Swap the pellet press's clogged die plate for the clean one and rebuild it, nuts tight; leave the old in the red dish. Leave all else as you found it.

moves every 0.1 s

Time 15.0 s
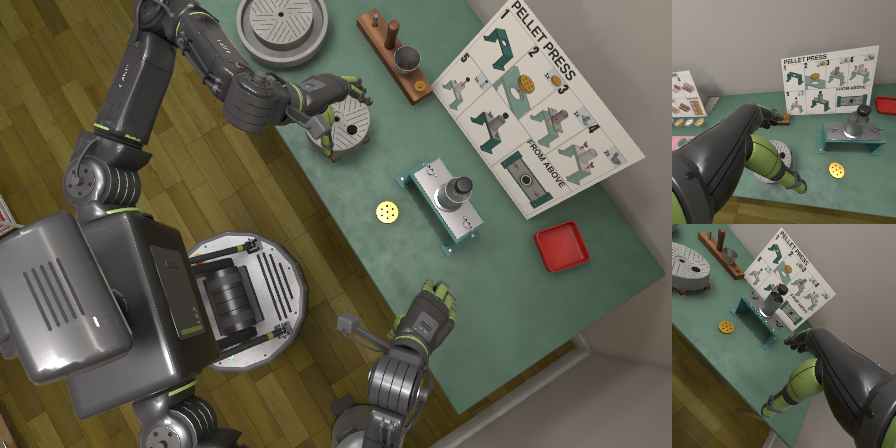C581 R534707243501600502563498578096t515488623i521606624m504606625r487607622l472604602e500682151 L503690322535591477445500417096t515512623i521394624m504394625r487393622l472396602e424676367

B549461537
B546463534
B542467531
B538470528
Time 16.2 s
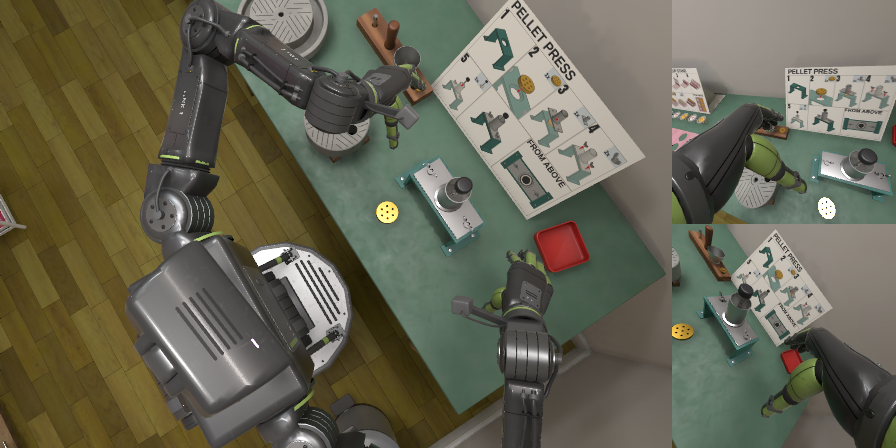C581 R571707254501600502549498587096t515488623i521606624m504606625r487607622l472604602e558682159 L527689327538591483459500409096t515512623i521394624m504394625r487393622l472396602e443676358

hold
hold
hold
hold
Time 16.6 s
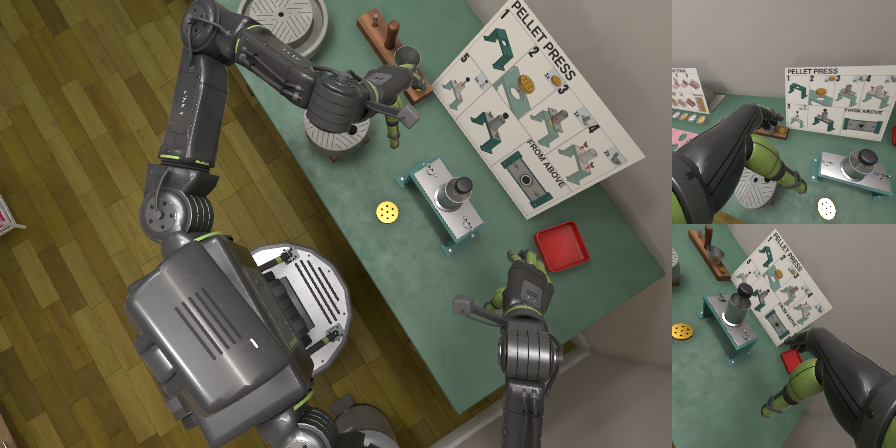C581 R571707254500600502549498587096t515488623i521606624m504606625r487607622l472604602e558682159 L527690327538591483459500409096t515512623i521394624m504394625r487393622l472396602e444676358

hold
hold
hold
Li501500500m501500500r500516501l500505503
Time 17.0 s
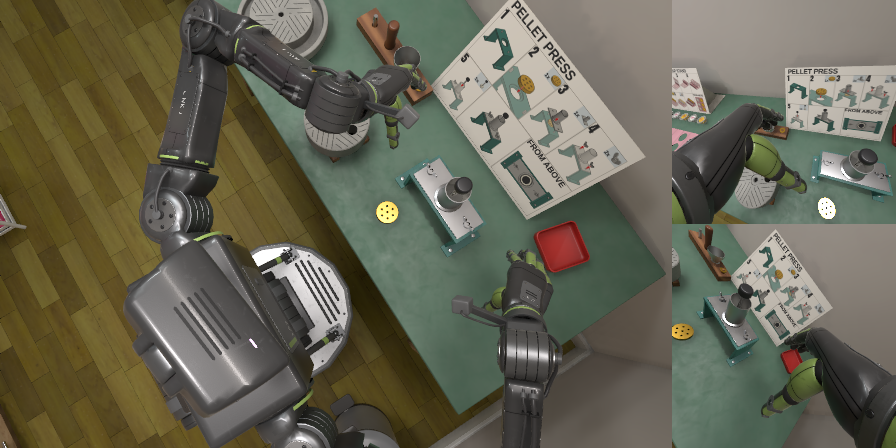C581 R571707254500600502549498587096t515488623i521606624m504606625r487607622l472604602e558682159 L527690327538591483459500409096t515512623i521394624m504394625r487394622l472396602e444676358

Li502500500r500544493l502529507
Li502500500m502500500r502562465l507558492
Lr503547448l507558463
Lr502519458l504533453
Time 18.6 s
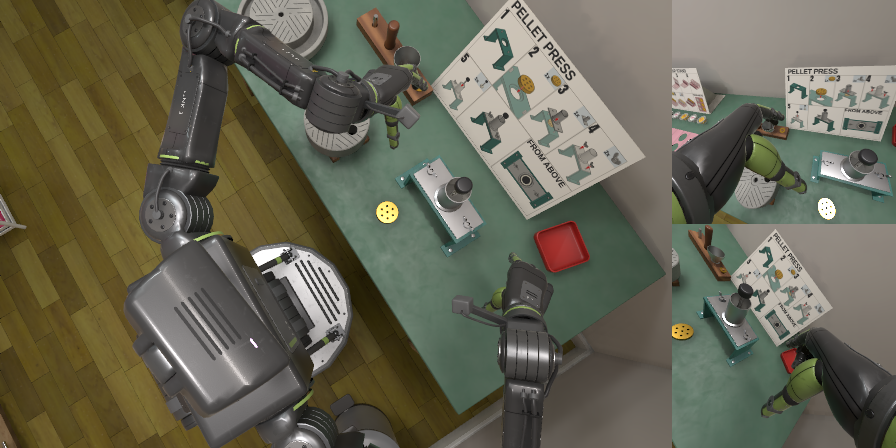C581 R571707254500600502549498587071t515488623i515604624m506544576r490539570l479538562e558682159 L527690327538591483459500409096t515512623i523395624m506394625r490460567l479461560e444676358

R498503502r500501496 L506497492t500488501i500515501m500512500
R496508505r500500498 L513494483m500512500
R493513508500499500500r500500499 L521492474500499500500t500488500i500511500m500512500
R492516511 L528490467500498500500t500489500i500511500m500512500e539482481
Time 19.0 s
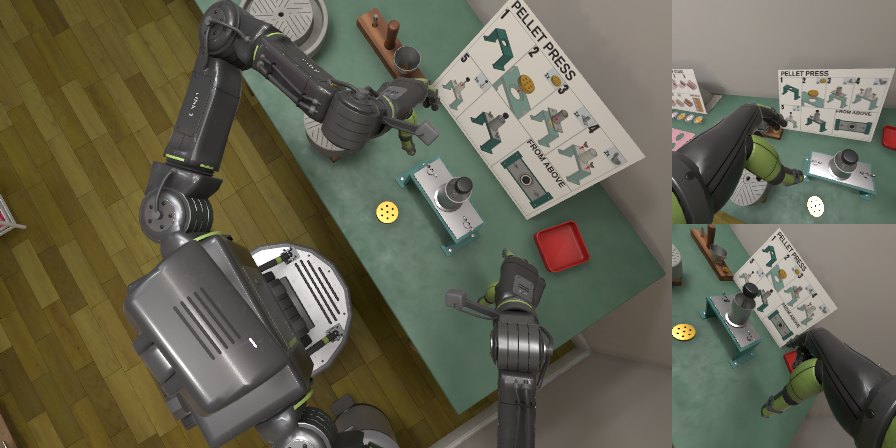C581 R570711256500600502548498588071t515488623i515604624m506544574r490540566l478539560e558683160 L533688321538591483460500409076t515500624i523410625m506407625r490460567l479461560e453673354

R490519513500499500500 L530494466t500488500i500505500m500512500e535477478
R489521514 L527500470500499499500t500494500i500504500m500505500e529483480
R489520514500499499500 L521510478t500496500i500503500m500504500
R490517513 L517518486t500495500i500504500m500503500r500500499l500500499
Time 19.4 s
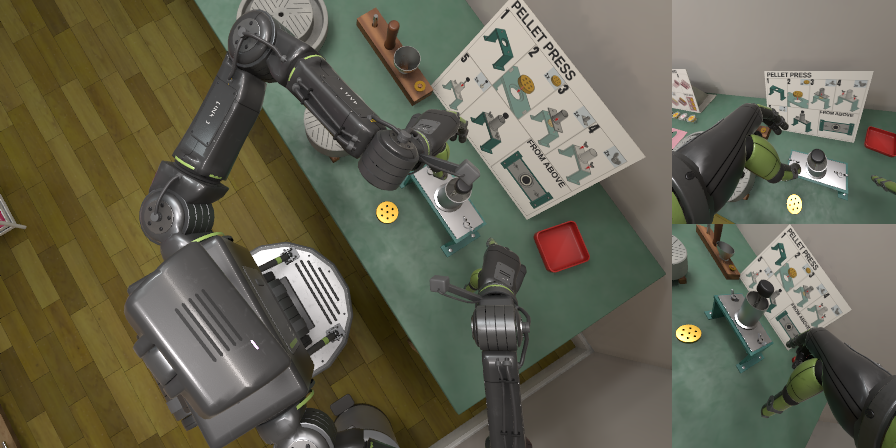C581 R565721263501600502547498588071t515488623i515604624m506544574r490540566l478539560e560686165 L546690307539591484461500408056t515489624i523418626m506418625r490460567l479461560e466666346

R492514510 L512522493t500499500i500502500m500502500
R494510507 L509522496t500492499i500504499m500504499
R496504504500499500500 L505514497t500501500i501500500m500499500
Li500499500l500500501
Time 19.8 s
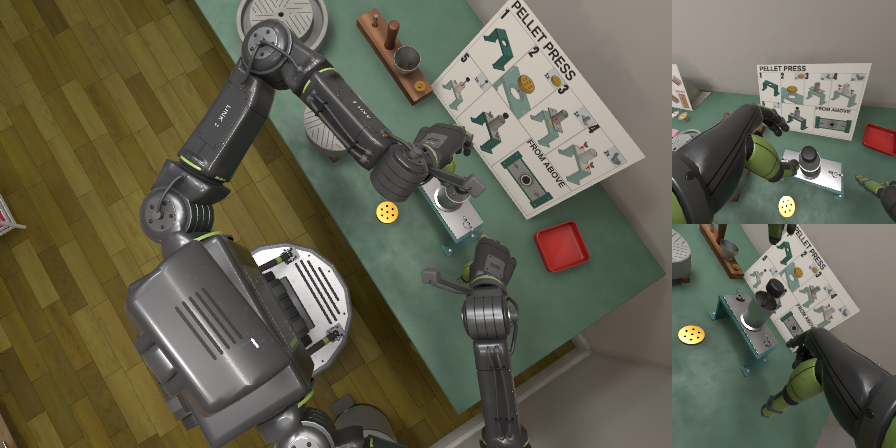C581 R564725266501600501546498589071t515488623i515604624m506544574r490540566l478539560e561688168 L550697305539591483461500408048t515484624i524421625m506421625r490460566l479461559e471671345

hold
Li500499500
L499500500
L503509498
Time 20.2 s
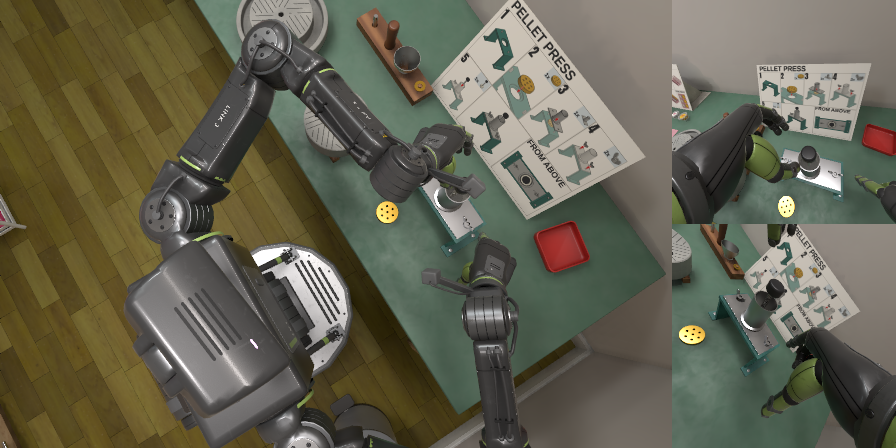C581 R564725265501600501546498589071t515488623i515604624m506544574r490540566l478539560e561688167 L550698305539591483461500408054t515488624i524419625m506418625r490460566l478461560e471671345

L507520495
L511528493500499500500
L513532492e513513493
L511529492
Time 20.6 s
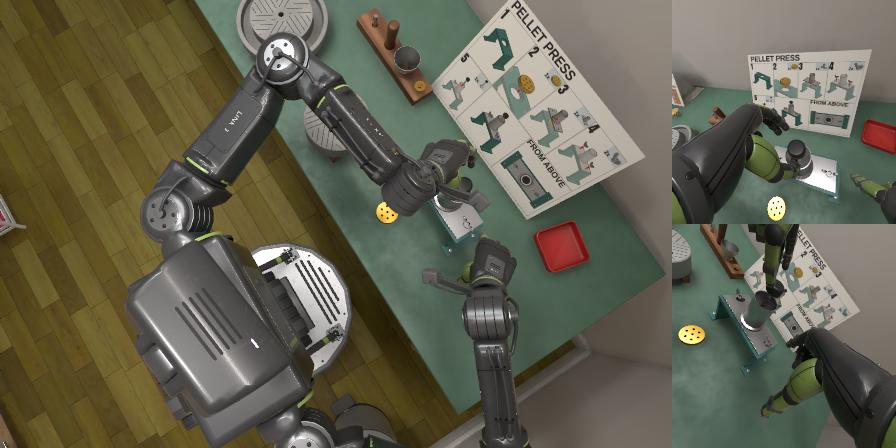C581 R564725266501600501546498589071t515488623i515604624m506544574r490540566l478539560e561688167 L556711302539591484462499407054t515488624i524419625m506418625r490460566l478461560e475676343

L508522495
L504511498
hold
L498499500
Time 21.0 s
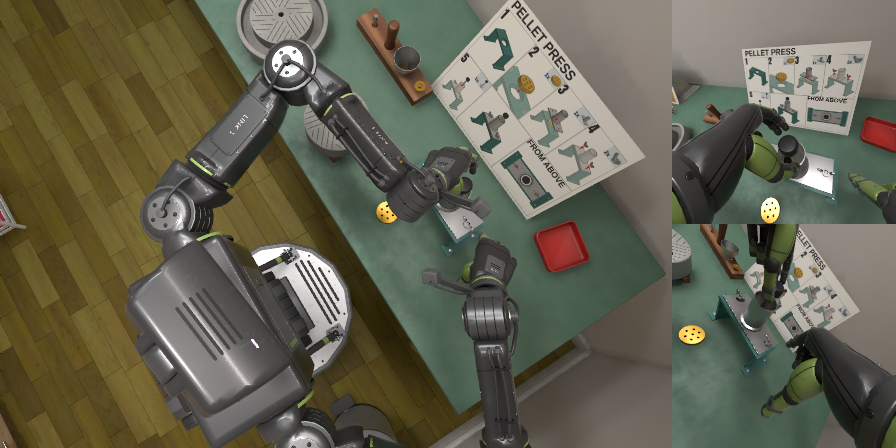C581 R564725265501600501546498589071t515488623i515604624m506544574r490540566l478539560e561688167 L558716301539591483462499407054t515488624i524419625m506418625r490460566l478461560e478679342

hold
Lt500496500i500504500m500504500
Lt500495500i500505500m500505500
Lt500495500i500505500m500505500
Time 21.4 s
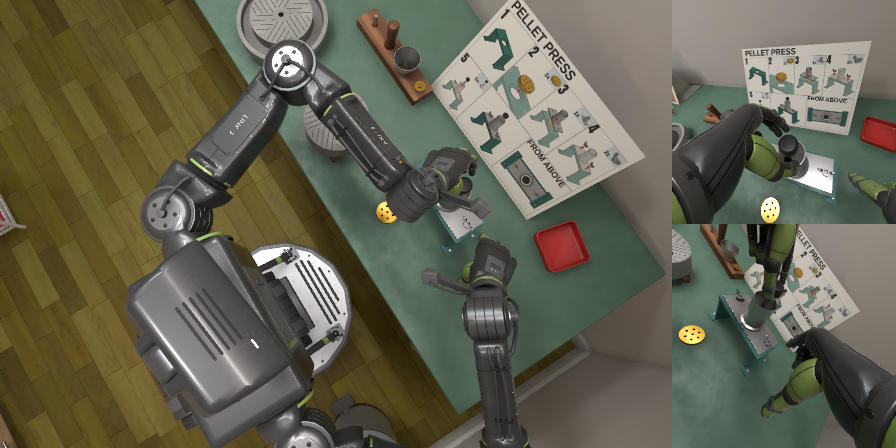C581 R564725265501600501546498589071t515488623i515604624m506544574r490540566l478539560e561688167 L558716301539591483462499407046t515484624i524423625m506422625r490460566l478461560e478679342

Lt500496500i500505500m500505500
Lt500496500i500505500m500505500
Lt500496500i500505500m500505500
Lt500496500i500505500m500505500
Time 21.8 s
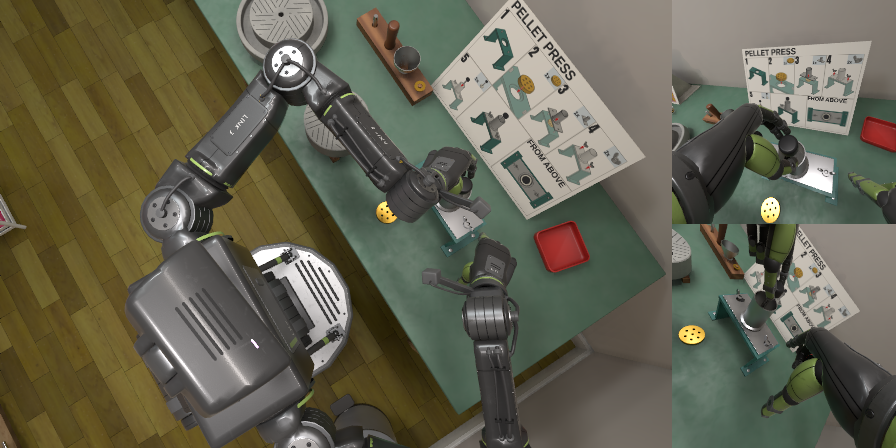C581 R564725265501600501546498589071t515488623i515604624m506544574r490540566l478539560e561688167 L558716301539591483462499407036t515479624i524429625m506428625r490460566l478461560e478679342

Lt500496500i500505500m500505500
Lt500496500i500505500m500505500
Lt500496500i500505500m500505500
Lt500499500i500501500m500505500
Lt500496499i500502499m500502499
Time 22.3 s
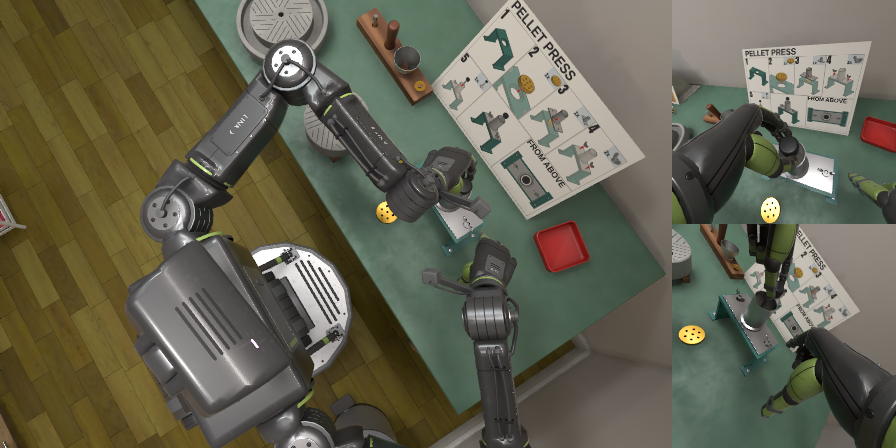C581 R564725265501600501546498589071t515488623i515604624m506544574r490540566l478539560e561688167 L558715301539591483462499407028t515477625i524433626m506434626r490460566l478461560e478679342

Lt501485496i499507498m500505497r500499498l500500498
Lt502474492i498512496m500510495r500500497l501500497
Lt501480494i498510497m500509496r500500497
Lt502480495i498511497m500509497r500500497l501499497
Lt502480494r500500497
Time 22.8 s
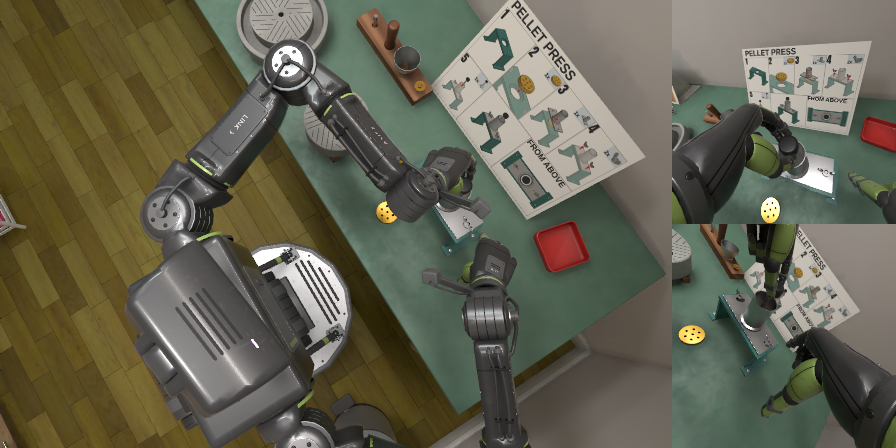C581 R564725266501600501546498589071t515488623i515604624m506544574r490540566l478539560e561688167 L558716301539591483462499407025t515474624i524434625m506435625r490460562l479461557e478679342

Lt502479494m500510497r500500497l500500498
Li499512497r500500497l500500498
L499498500t502478494m499511496l500500498
L499488500t502477493r500499497l500499498
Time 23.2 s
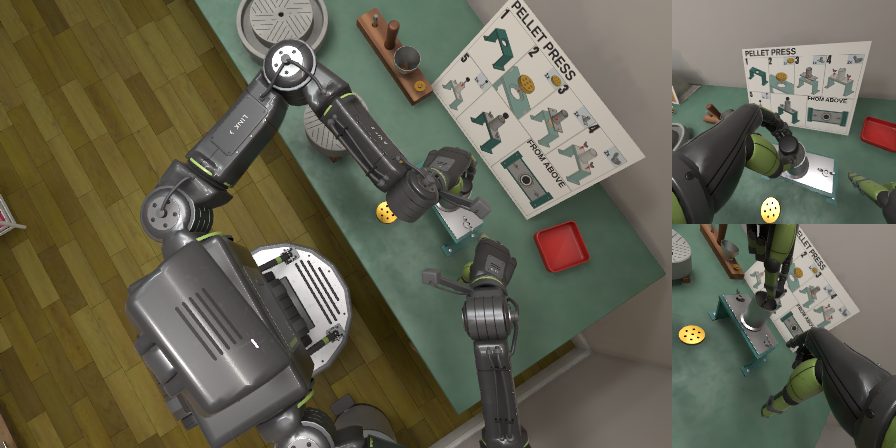C581 R564725266501600501546498589071t515488623i515604624m506544574r490540566l478539560e561688167 L558716301539591483462499407025t515474624i524434625m506435625r490460559l479460554e478679342

L499475500i498512496l500499498
L498461500t502475492i498513496m500511495l500499498
L498452500t503473490i497515495m500513494r499499499e499473493
L497450500l500499499
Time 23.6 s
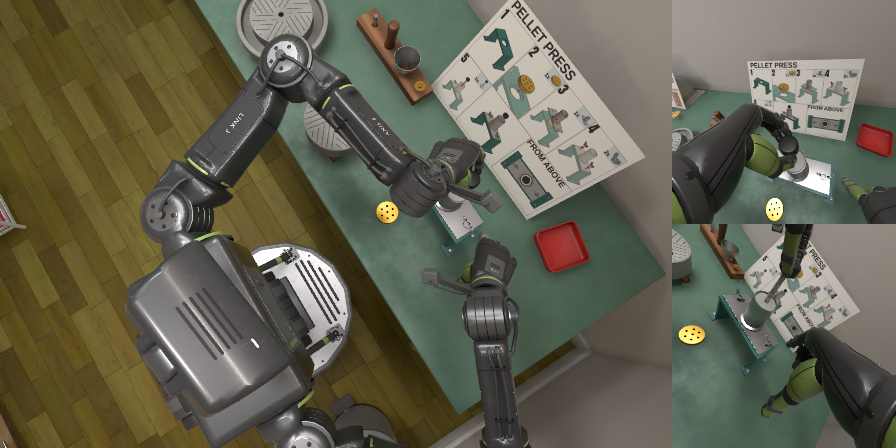C581 R564725266501600501546498589071t515488623i515604624m506544574r490540566l478539560e561688167 L558703301539591484462499407024t515474624i524435625m506435625r490459557l478459552e477671340

L497455501m500512495r500498499
L493467507t503473491
L488478513
L479489523
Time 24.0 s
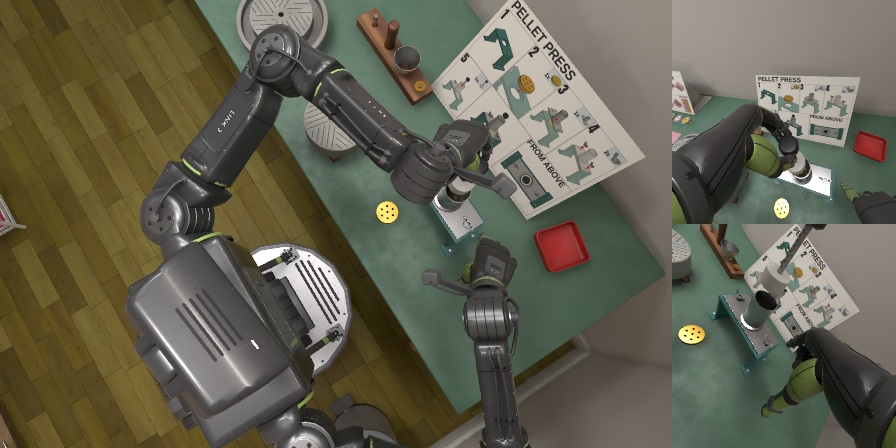C581 R564725265501600502546498589071t515488623i515604624m506544574r490540566l478539560e561688167 L555686304539591484462500407024t515474624i524434625m506435625r490457556l478458551e474665340

L471495532
L467498538e463507526
L465499539e459508525
L466503537e458511523
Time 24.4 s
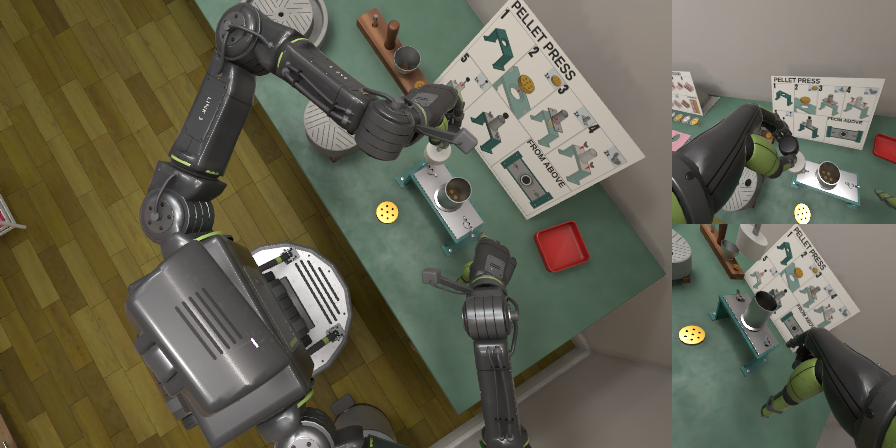C581 R564725266501600501546498589071t515488623i515604624m506544574r490540566l478539560e561688167 L542685319539590484462500408024t515474624i524434625m506435625r490457556l478458551e459668351

L468508535e459515520
L474517530e463517516
L480526523
L487536514
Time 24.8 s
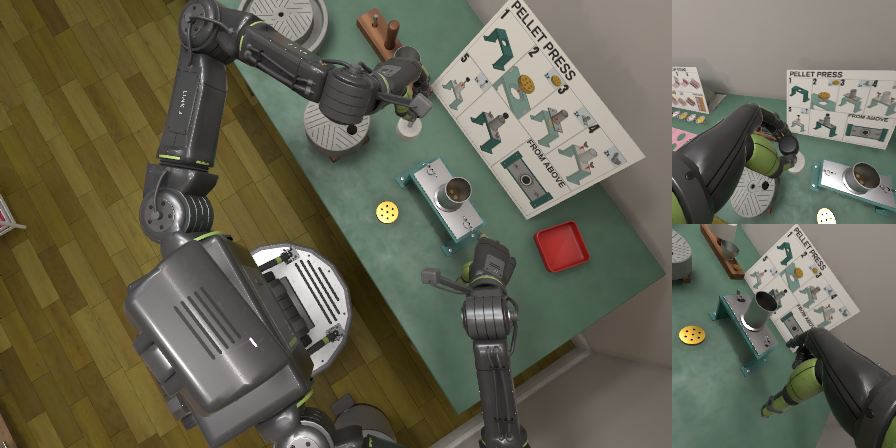C581 R563725266501600501546498589071t515488623i515604624m506544574r490540566l478539560e561688167 L531693333539590484462500408024t515474624i524434625m506435625r490457556l478458551e442675358

L493545507
L497549502
L499551500
L499551499e495521502
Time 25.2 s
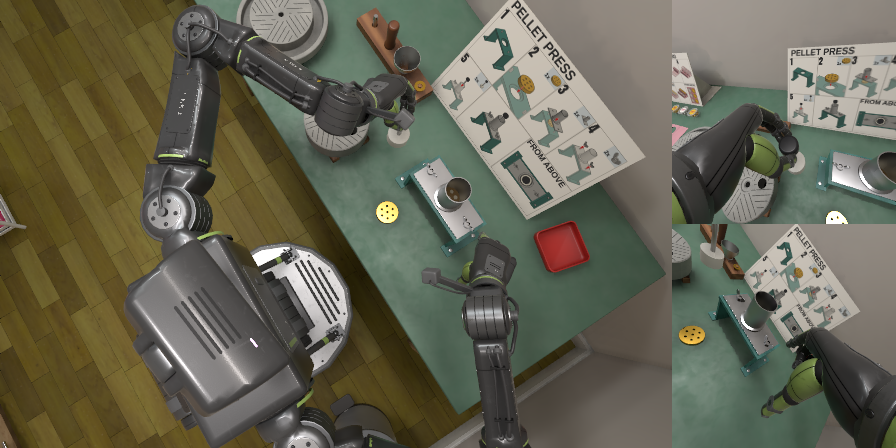C581 R564725266501600501546498589071t515488623i515604624m506544574r490540566l478539560e561688167 L529714335539590483462500408024t515474624i524434625m506435625r490457556l478458551e437686360

L499550499501500500500e496519502
L499549499e498519500
L499547499e498521500
L499539499e500518499
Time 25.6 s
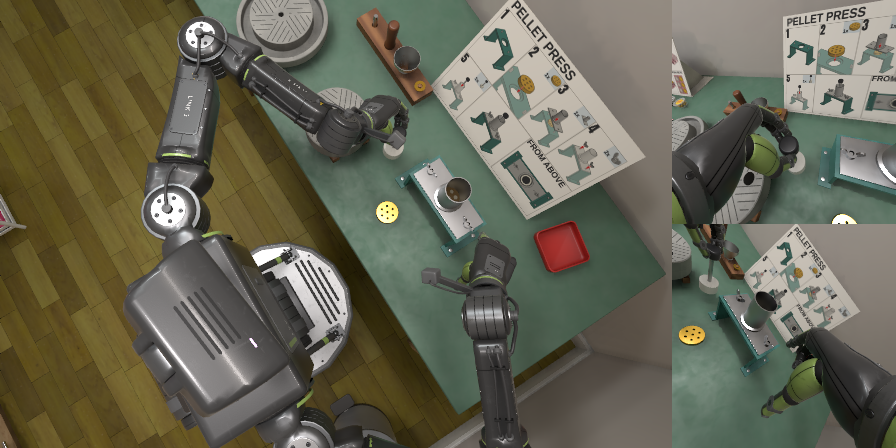C581 R563725266501600501546498589071t515488623i515604624m506544574r490540566l478539560e561688167 L529734335539591484462500408024t515474624i524434625m506435625r490457556l478458551e436695360

L499527499e501511499
R499499499 L499514499
hold
hold
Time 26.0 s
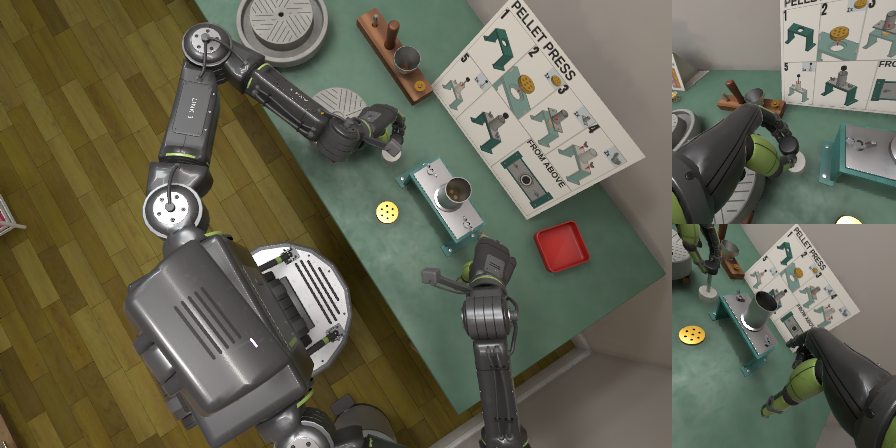C581 R563725266501600501546498589071t515488623i515604624m506544574r490540566l478539560e561688167 L529745334539590484462500407024t515474624i524434625m506435625r490457556l478458551e436698360

hold
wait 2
L499500500
L499502500
L499504499
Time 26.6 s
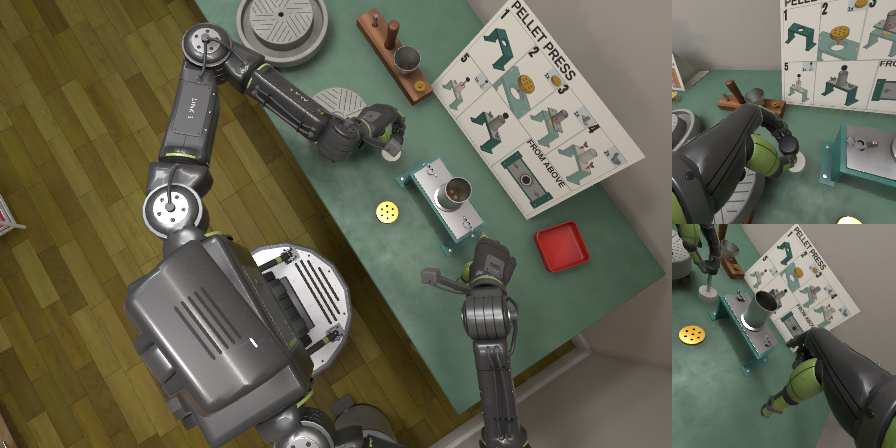C581 R563725266501600501546498589071t515488623i515604624m506544574r490540566l478539560e561688167 L529745335540590484462500407024t515474624i524434625m506435625r490457556l478458551e436698360

L499498499
L499498499
hold
hold
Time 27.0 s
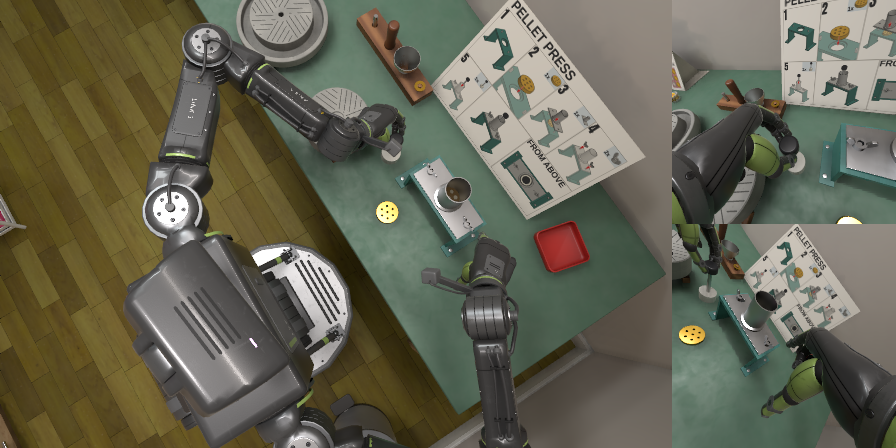C581 R564725266501600501546498589071t515488623i515604624m506544574r490540566l478539560e561688167 L529745335539591484462500407024t516474624i524434625m506435625r490457556l478458551e436698360

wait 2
L499498499t502475492i498513496m499510496
Lt501489497i499506498m500505498
Lt500501500i500499500m500499500
Lt500503500i500497500m501497500
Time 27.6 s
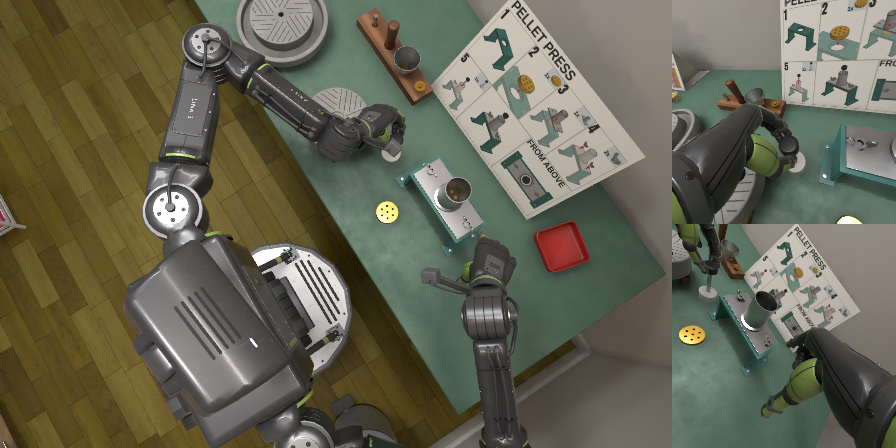C581 R563725266501600501546498589071t515488623i515604624m506544574r490540566l478539560e561688167 L529745334539591484462500407026t515475624i524433625m506435625r490457556l478458551e436698360

Lt500504500i500496500m500496500
Lt500511500i500488500m500487500r500501502l500501501
Lt500512500i500487500m500486500r500502506l501502505
Lt500508500i500491500m500490500r500501505l500501504
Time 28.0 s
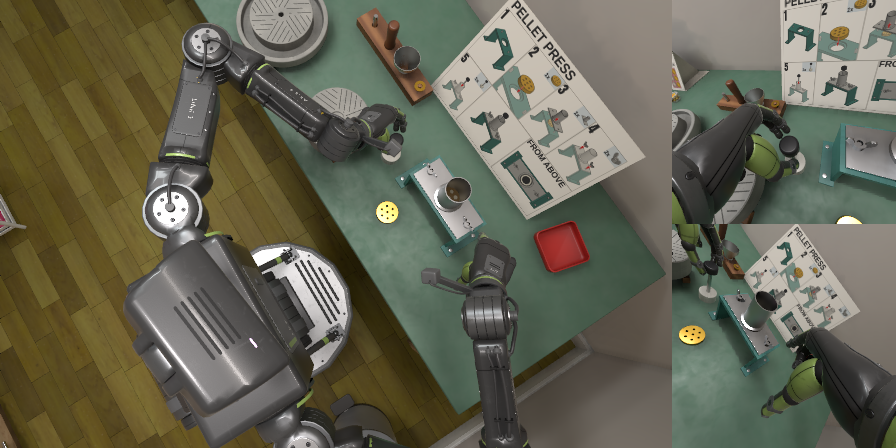C581 R563725266501600501546498589071t515488623i515604624m506544574r490540566l478539560e561688167 L529745334539591484462500407047t515485624i524422626m506423625r490458558l478459553e436698360

L499498500r500501503l501502504
R499500500 L497488500r500500502l501502503
R499501501 L495476501l501501503
R498502501 L496472498501505501500r500500502
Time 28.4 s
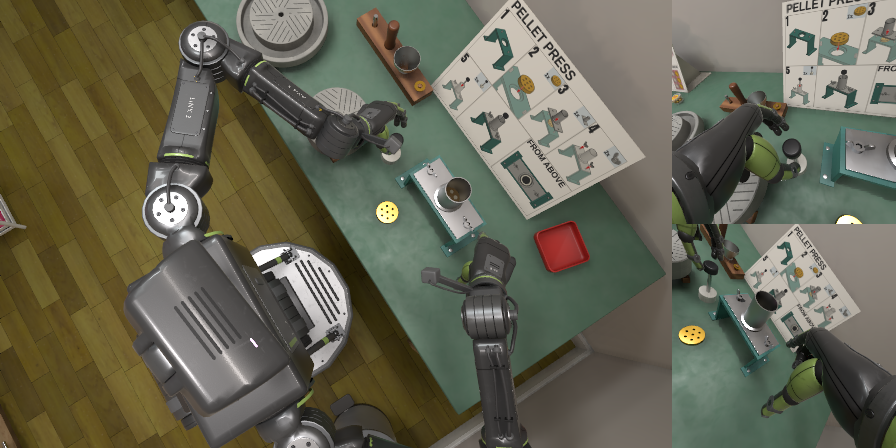C581 R563725266501600501546498589071t515488623i515604624m506544574r490540566l478539560e561688168 L528741335539591484462500407054t515488624i524419626m506419625r490459562l479461557e435696360

R498502502 L498475495503510502500r500500502
R498503502 L500482493505513503500l500500502
R498504503 L501490492506515504500r499500502
R498504503 L503494491506517504500
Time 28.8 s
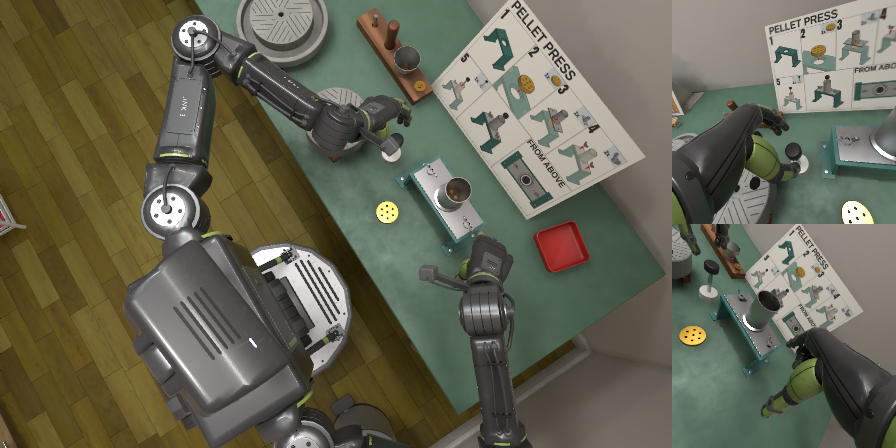C581 R563727267501600501546499589071t515488623i515604624m506544574r490540566l478539560e561689169 L528733333533593483448503415054t515488624i524419626m506419625r490459564l479461559e434693361

R498504504 L503496491506517504500r500501501
R498505504 L503498490505516503500r500501501e502494501
R498506504 L503499490505516503500
R497506504 L503499490506516504500
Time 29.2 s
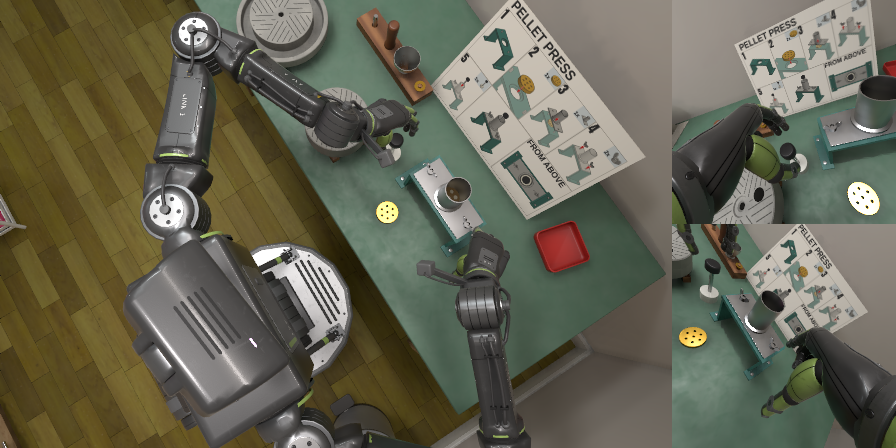C581 R562729269501600501546499589071t515488623i515604624m506544574r490540566l478539560e562690171 L529732329524596484428506431054t515488624i524419626m506419625r490460566l479461560e434690361

R497506505 L503498490506516504500
R498505505 L503499490506516503500
R498505504 L502499490505516503500
R497505503 L502499489505516504500
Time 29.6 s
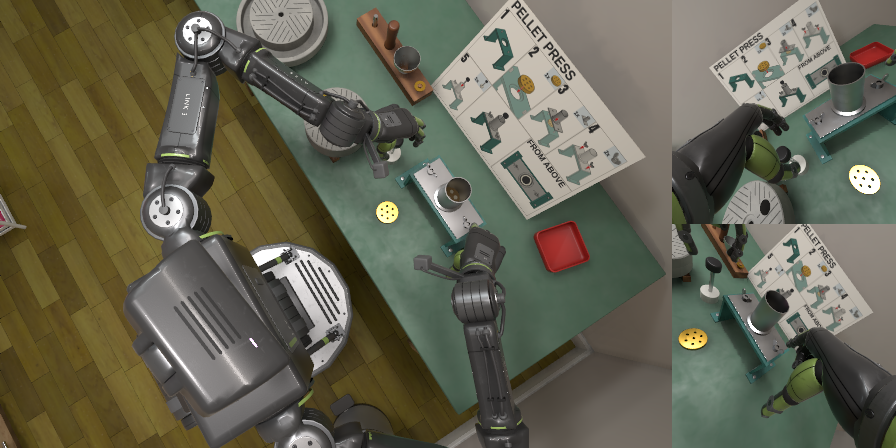C581 R562732272501600501546499589071t515488623i515604624m506544574r490540566l478539560e562692173 L530732324514598489411507455054t515488624i524419626m506419625r490460566l479461560e436689360

R497504503 L503499489506516504500
R498504503 L504499489506517503500
R499503503 L504500488506516503500
R498502502 L505502486506516504500e514493497
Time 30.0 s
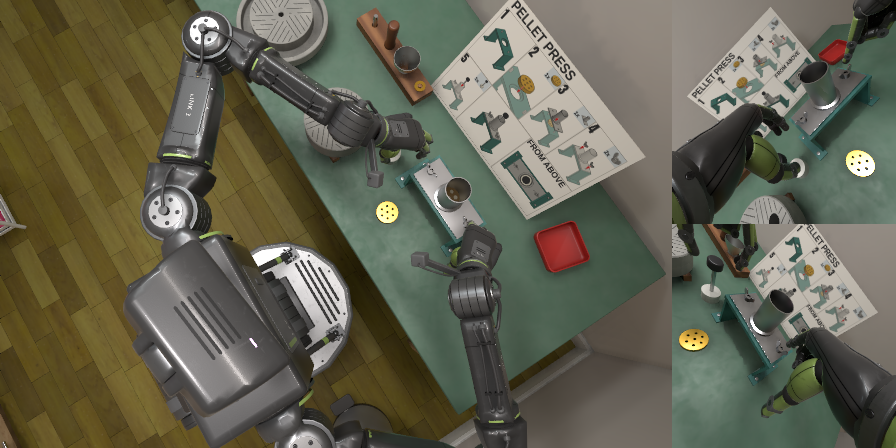C581 R561735273501600501546499589071t515488623i515604624m506544574r490540566l478539560e563693175 L532732320506600495402505479054t515488624i524419626m506419625r490460566l479461560e441688360

R498502501 L507504483505515504500
R499501501500499500500 L508506481503510502500
R499500501 L510509481501505500500
L507508487
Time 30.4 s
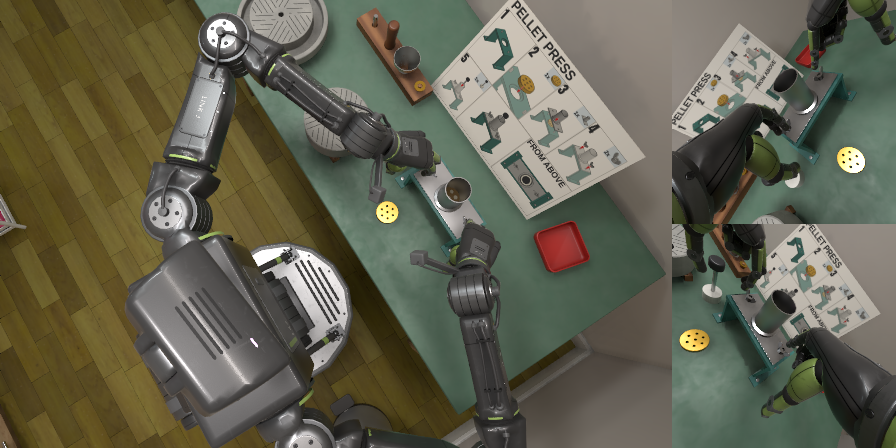C581 R561736274501600501545499589071t515488623i515604624m506544574r490540566l478539560e563694176 L536735313502600500400502495054t515488624i524419626m506419625r490460566l479461560e448687358

R499500500
L499499499
hold
L499499499501500500500
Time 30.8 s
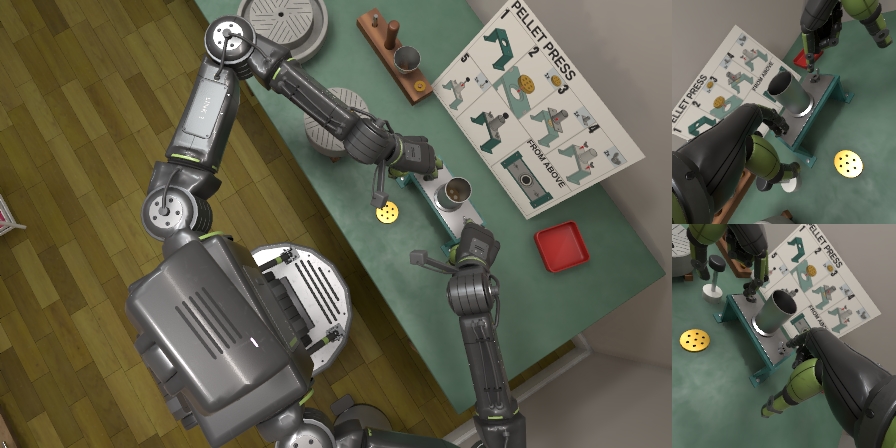C581 R560736274501600501545499589071t515488623i515604624m506544574r490540566l478539560e563694176 L536736311502600500400502495054t515488624i524419626m506419625r490460566l479461560e450688358

Lt500501501i500497501m500502499
L500499500500500500500t499508501i497490501m499516492
Lt500516501i495482500m499531475
Lt500520498i493482498m500533460
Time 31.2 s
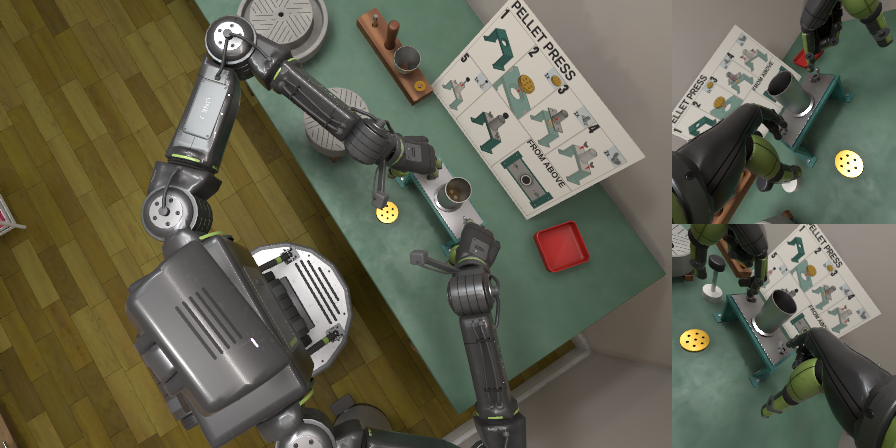C581 R561736274501600501545499589071t515488623i515604624m506544574r490540566l478539560e563694176 L537736311502600500400502495057t515493625i522412627m506430620r490460566l479461560e450688357

Lt501516498i498487498m499520463
L499499499t500509498i498493498m501507477
Li497497499m501501490
Lm501500495
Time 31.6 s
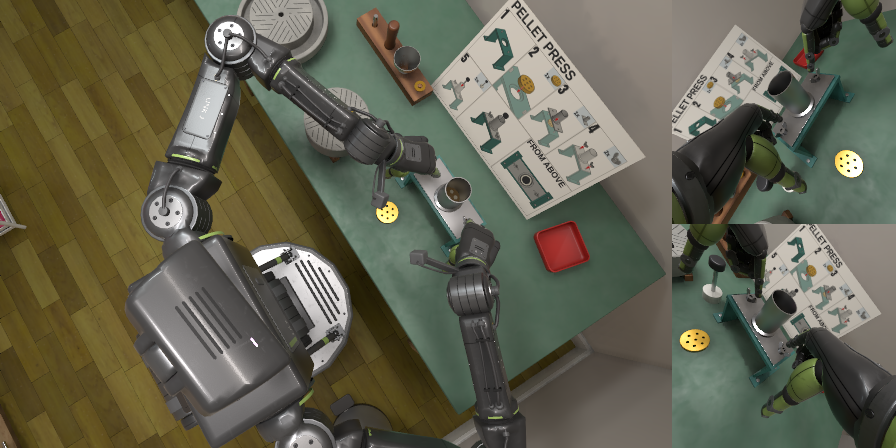C581 R561736274501600501545499589071t515488623i515604624m506544574r490540566l478539560e563694176 L536736311502600500400502495071t515512623i517395624m506457577r490460566l479461560e450688357

Rt500503501i500497501 Lt500497501i498503501
R499505499t500512501i500488501 L498504500t500485501i499511501
R498512499t500511501i500488501 L496511500t500484501
R498516500t500512500i500489499e500504499 L497515500t500488500i500513500
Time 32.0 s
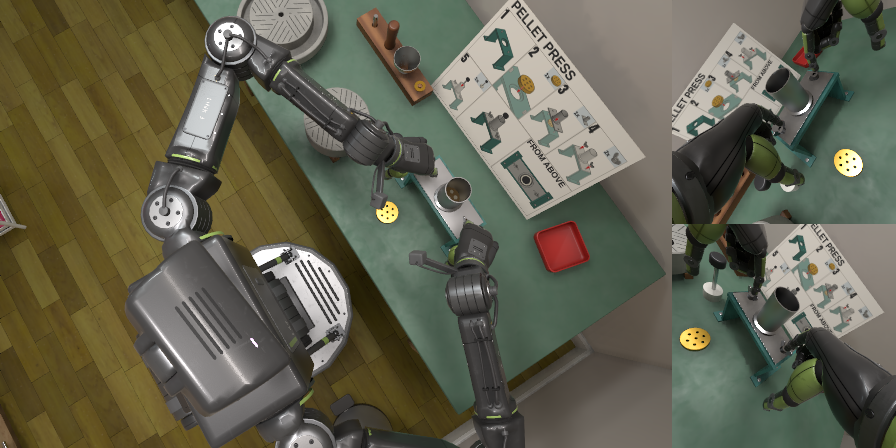C581 R560739274501600501545499589056t515498625i515593626m506544574r490540566l478539560e563695176 L536739311502600500400502495054t515500625i515405625m507457574r490460566l479461560e450689358

R499514500t500511500i500497500e500503499 L498514500t500497500i500504500
R500508499i500494500m500500499e499505500 L499508500t500488500i500514500m500500499r500500499l500500499
R499503499t500503500i500497500m500499500e500502499 Lt500495500i500503500m499500500r500499500
Rt500508500i500492500m500500499e500501502 L499499499t501484499i501514500m500500498r500500498l500499498
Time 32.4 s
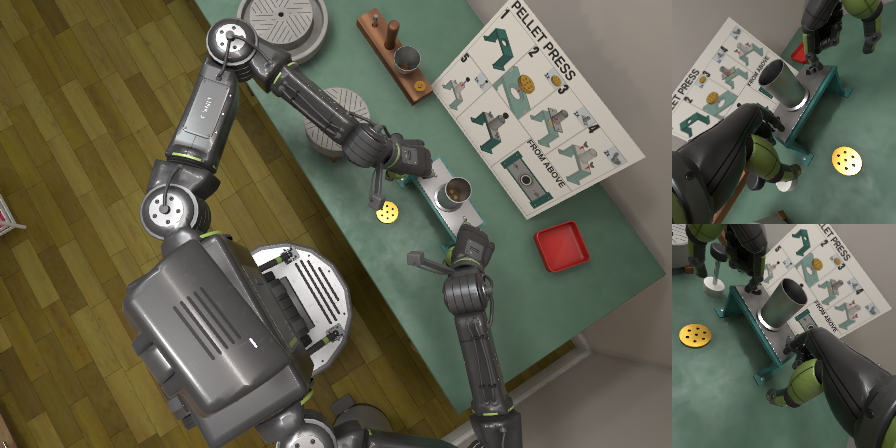C581 R560743274501600502545498589042t515508624i515586626m506544574r490540566l478539560e563696176 L536743312502600500400502495037t515489625i515417625m506457574r490460565l479461559e449691358

Rt500501500i500499500m500500501 Lt500502500i500498500m500500501r500500501l501500500
hold
Ll500500501
hold
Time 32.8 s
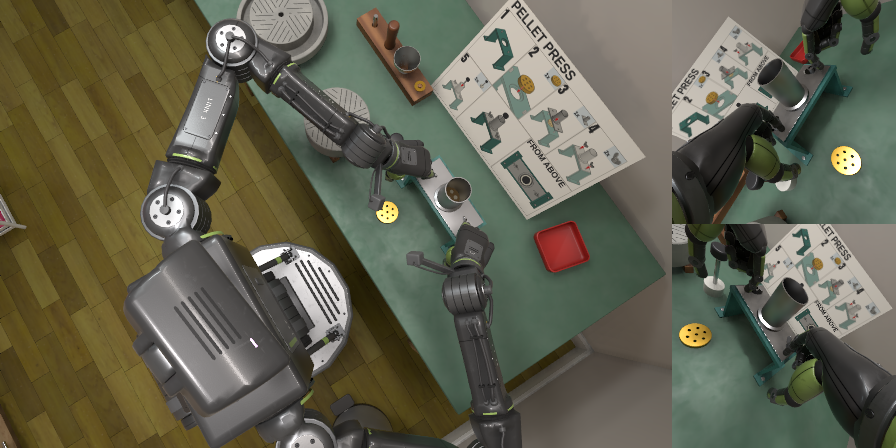C581 R560743274500600501545499589040t515509625i515584626m506544575r490540566l478539560e563697176 L536743312502600500400502495039t515490625i515415625m506457574r490460566l479461559e449691358

Rt500499500i500501500
R499499499 L499500499
R499500499 L499501499
hold
R499501500 L500500500
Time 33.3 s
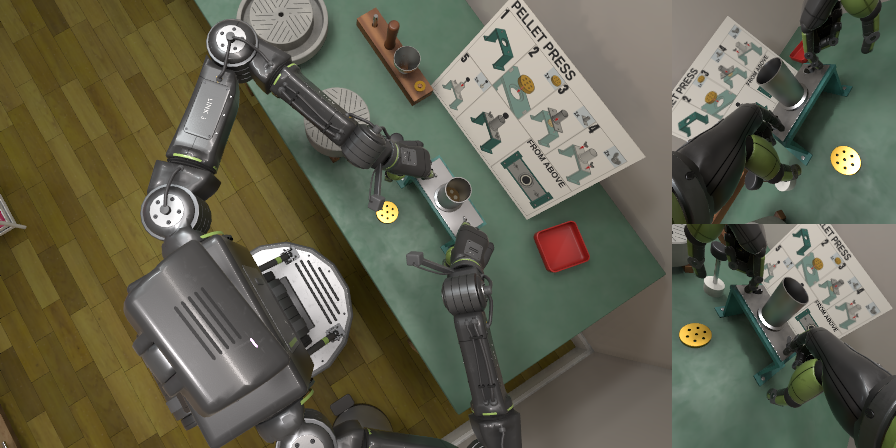C581 R560743274501600501545499589041t515508625i515585626m506544575r490540566l478539560e562697176 L536744311502600500400502495040t515491625i515415625m506457575r490460566l478461560e449691358

L500501500
hold
hold
L499501500
Ri500501500
Li500499500
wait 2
R502498500 L502498500500500501500
R506496501500501500500 L505495500500500502500
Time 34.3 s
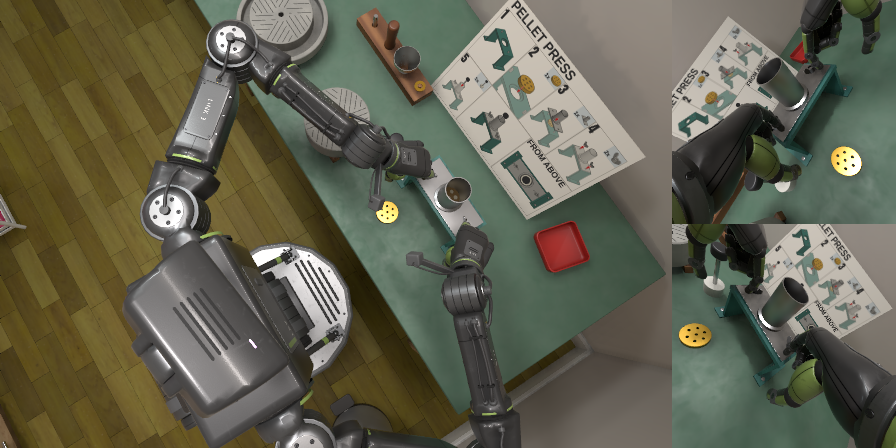C581 R561743274501600502545498589041t515508625i515585625m506544575r490540566l478539560e562697176 L536744312502600500400502495040t515492625i515415625m506457575r490460566l478461560e450691358

R507496500500501500500 L507495499
R505497499 L506497498
R505498498 L505498498
R506498499 L505498499
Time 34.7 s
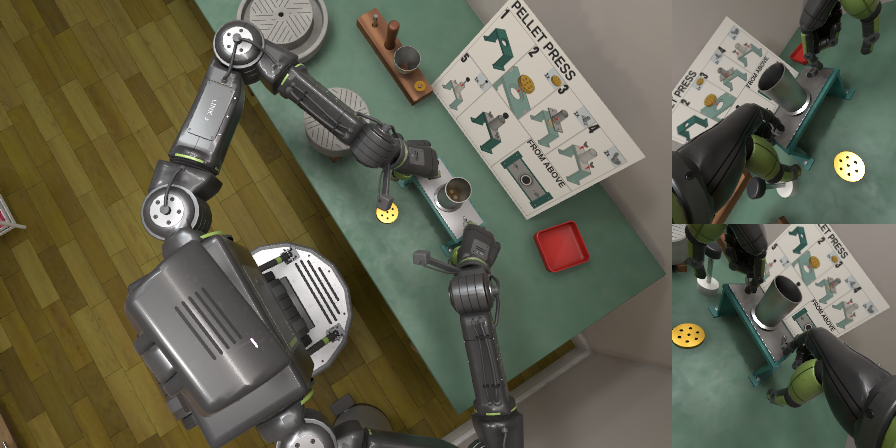C581 R563742274500600501546498589041t515508625i515584626m506544575r490540566l478539560e562697175 L539743311501600500400501495040t515492625i515415625m506457575r490460566l478461560e453691357

R506499501 L506499501
R507499502 L506499503
R508499503 L506499504i500496500
R508499505i498505499 L506499506i500495500
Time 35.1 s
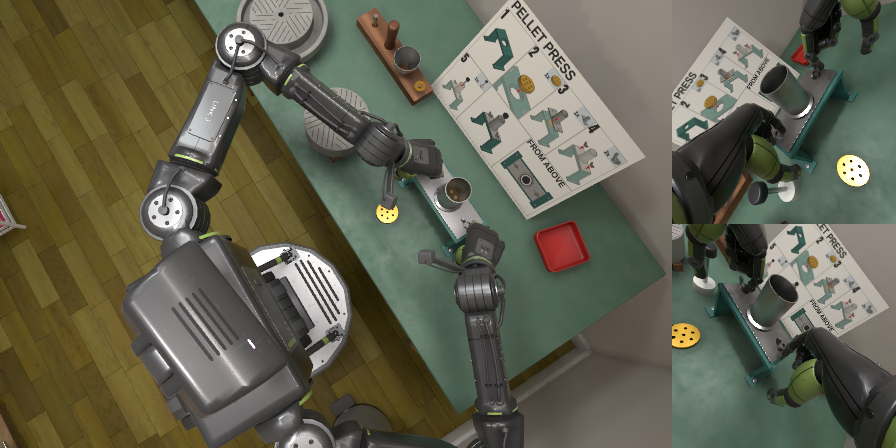C581 R565742275500600502546498589039t515508625i516582626m506544575r490540566l478539560e563697176 L541742312501600500400501496038t515492625i516419625m506457575r490460566l478461560e454691356

R506500508i498506499 L504500510i499493500
R503500510i498507499 L501500513
R498499511i499508500 L497499514i498495500
R494499511i499507500 L493499513i498497499
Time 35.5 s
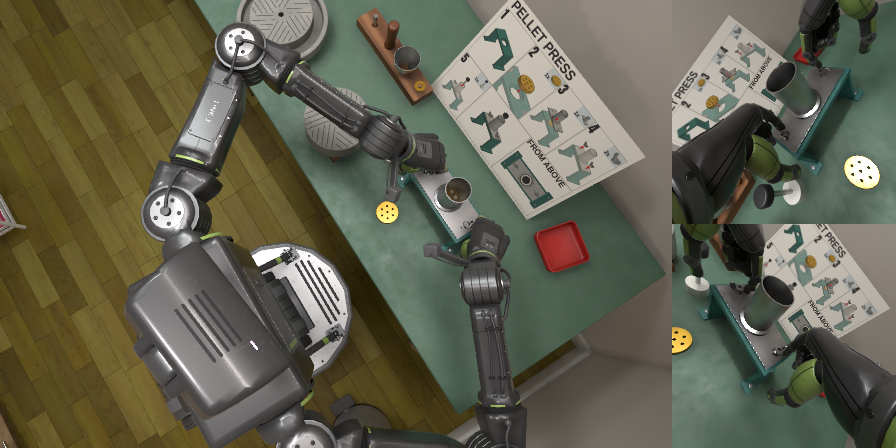C581 R568742279500600502546498589041t515508625i514585625m506544575r490540566l478539560e563697180 L543742315501600500400501496042t515491625i516412626m506457575r490460566l478461560e453691357

R490499509i500505500 L490499511i497499499
R487499506 L488499508i497501499
R485498503 L486499504i498504500
R485498500i502500500 L486499501i499506501
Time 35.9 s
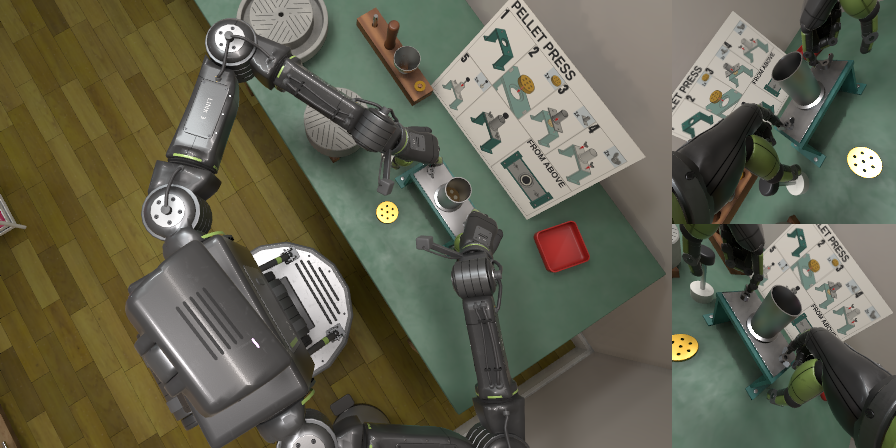C581 R564742281501600502547498588044t515508624i513590625m506544575r490540566l478539560e563697182 L539742319501600500400501496044t515492625i514407624m506457575r490460566l478461560e448691358

R486498496 L488499496i500508501
R488499493i503496501 L490500492i500510501
R491499490i503494501 L493500489i501510501
R495499488i503492501 L497499488i502510500
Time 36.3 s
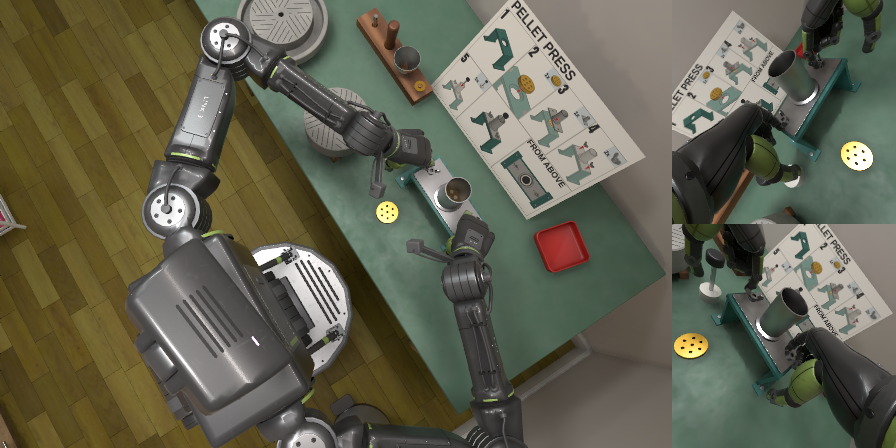C581 R560742279501600502547498588045t515508624i515593625m506544575r490540566l478539560e563697180 L535742317501600500400501495041t515492625i513413625m506457575r490460566l478461560e447691359

R499499488i502490501 L500499487
R503500489i500489501 L503499488i503505500e510498498
R507500491i499489500 L506499489i503502500e512498497
R510500492i499491500 L509500491i502499501e513497495
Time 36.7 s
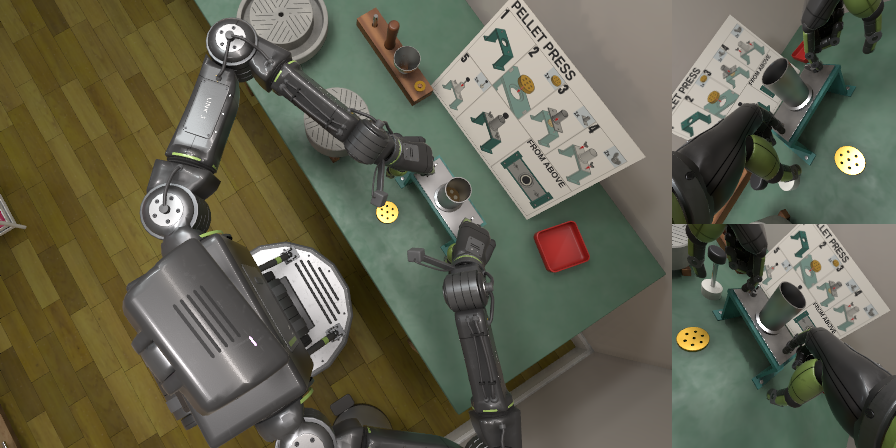C581 R561742276501600502546498589042t515508624i517587626m506544575r490540566l478539560e563697176 L536742313501600500400501495038t515491625i514421625m506457575r490460566l478461560e450691357

R511500495e500496497 L511500494i501497501e513499497
R512499498i498497500 L511500498i501495501
R512499502i498500500 L510500503i501494500
R511500506i497503499 L508499506i501492500
